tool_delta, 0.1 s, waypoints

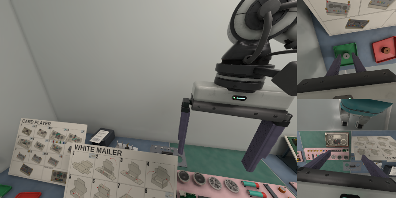R 149 211 172, 0 100 0, -95 0 30, 128. L -713 551 257, 0 100 0, 99 0 -15, 44. Base. Camera 1390, 0 38 93, 100 0 0

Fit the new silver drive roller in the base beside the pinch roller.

R500500499 L500500515500500500500 B500500500
